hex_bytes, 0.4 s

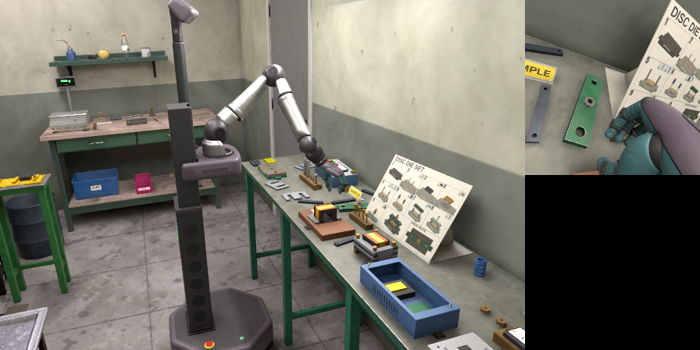R 292 662 1679, 1 100 3, 98 -1 -20, 27, tips 15 26 124, 21 67 125, 4 70 125, -13 71 122, -27 73 109. Base. Camera 1625, -1 33 94, 100 4 0

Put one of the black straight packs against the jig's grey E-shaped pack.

9988418137E77FCB84AA380680281780081980A800800800800800800800800800800800800
